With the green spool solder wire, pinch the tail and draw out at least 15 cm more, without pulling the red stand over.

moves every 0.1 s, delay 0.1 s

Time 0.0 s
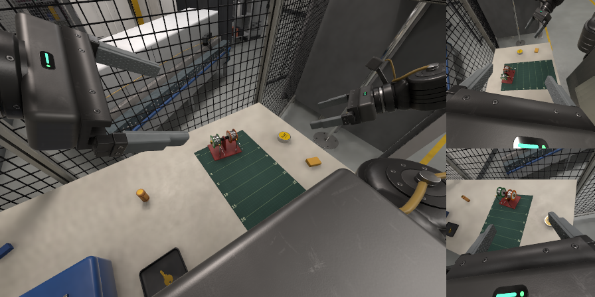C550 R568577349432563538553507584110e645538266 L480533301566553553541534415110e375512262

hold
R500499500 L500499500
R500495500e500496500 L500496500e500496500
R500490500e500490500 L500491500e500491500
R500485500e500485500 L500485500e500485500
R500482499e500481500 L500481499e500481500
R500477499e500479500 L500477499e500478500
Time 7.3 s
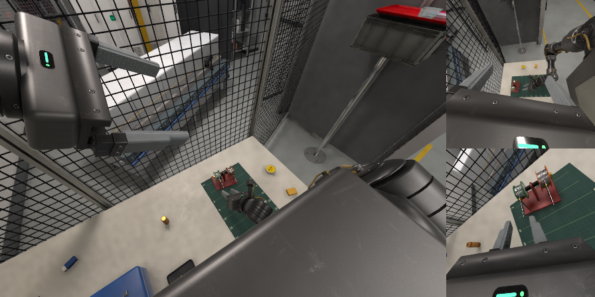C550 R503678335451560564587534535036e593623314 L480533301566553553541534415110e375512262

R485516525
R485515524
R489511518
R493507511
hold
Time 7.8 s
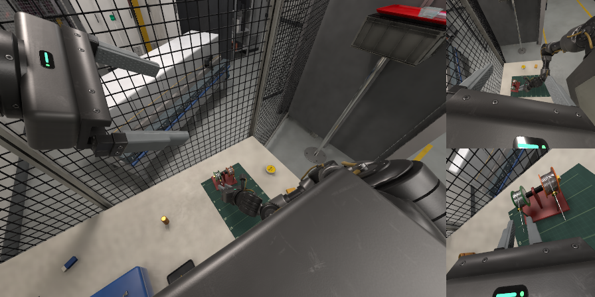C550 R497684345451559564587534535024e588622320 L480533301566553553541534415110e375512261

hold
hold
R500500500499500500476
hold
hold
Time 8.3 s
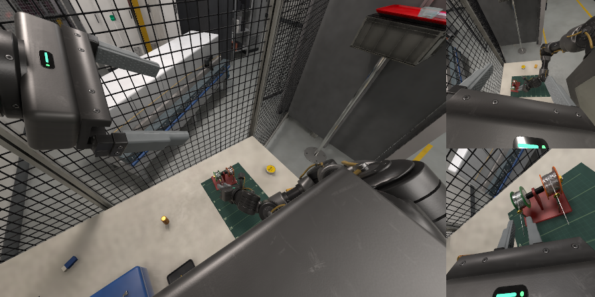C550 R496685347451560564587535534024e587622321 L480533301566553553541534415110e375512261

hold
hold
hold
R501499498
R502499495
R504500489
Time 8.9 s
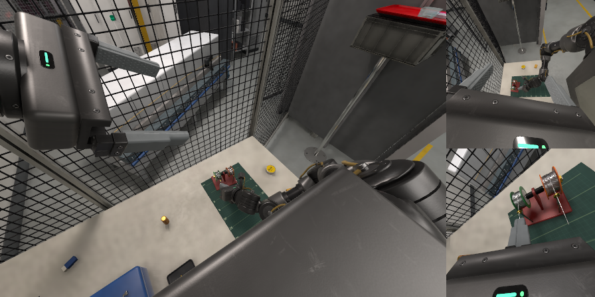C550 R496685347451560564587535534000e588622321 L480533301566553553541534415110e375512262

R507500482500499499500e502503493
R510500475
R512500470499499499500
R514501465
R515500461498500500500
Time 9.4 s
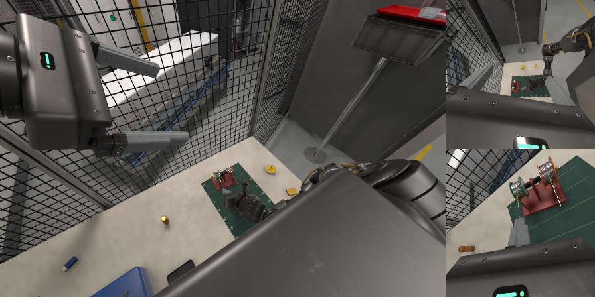C550 R500685338451561563587534535000e589624317 L480533301566553553541534415110e375512261

R516500459498500500500
R516500458e515511462
R516501460499499499500e519510455
R516501462e521507452
R514500466499500499500e519504456
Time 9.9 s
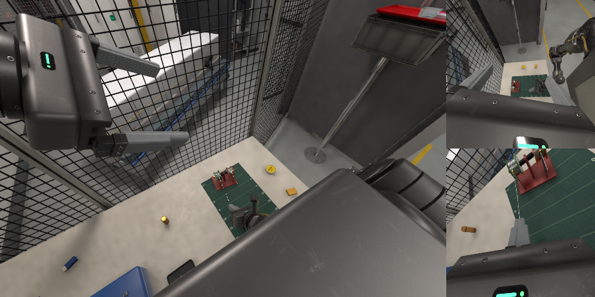C550 R507685318451563560587534535000e596628301 L480533301566553553541534415110e375512261

R512500471499500500500e516502461
R508500479e512500472
R506500485
R503499492500500500500
hold
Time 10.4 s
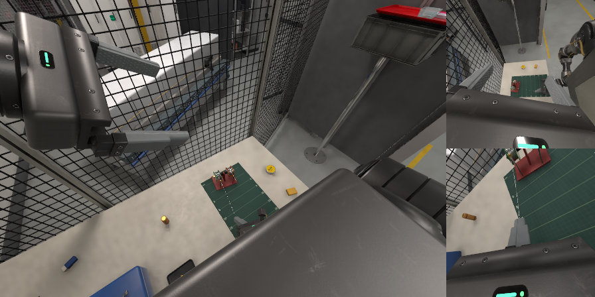C550 R512685306451564559587534535000e603629285 L480533301566553553541534415110e375512262

R500500499
hold
hold
R500500500500500500530
hold
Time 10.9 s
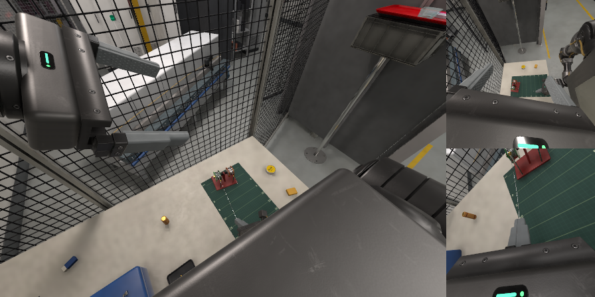C550 R513685305451564559587534535000e603629284 L480533301566553553541534415110e375512261

hold
hold
R500500500500500500540
R503496496500500500540
R507489491e511495484
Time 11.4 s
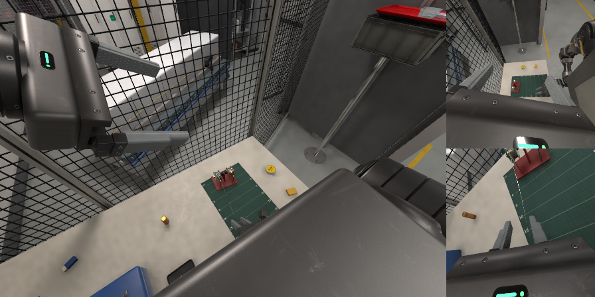C550 R513685305451564559587534535037e603629284 L480533301566553553541534415110e375512262

R511479486e518492472
R513470484e522488462
R513467486e520487462
R509470489e515489469
R505480494
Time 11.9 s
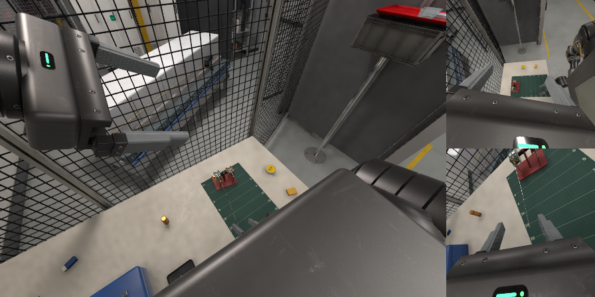C550 R517676300451565559587534535070e610625271 L480533301566553553541534415110e375512262

R502490498
hold
hold
hold
hold
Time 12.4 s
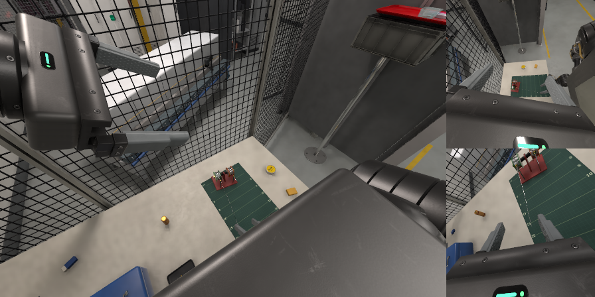C550 R519670297451564559587534535070e613623266 L480533301566553553541534415110e375512261

hold
hold
hold
hold
hold
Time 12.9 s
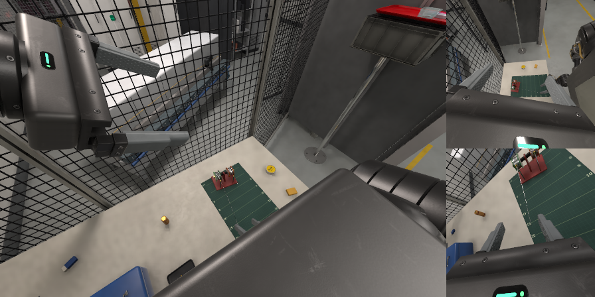C550 R519670297451564559587534535070e613623267 L480533301566553553541534415110e375512262

hold
hold
hold
hold
hold
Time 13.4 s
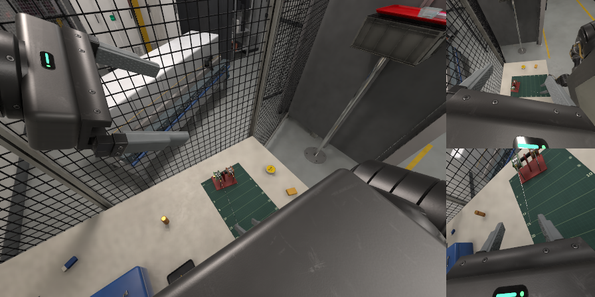C550 R519670297451564559587534535070e612623267 L480533301566553553541534415110e375512262

done
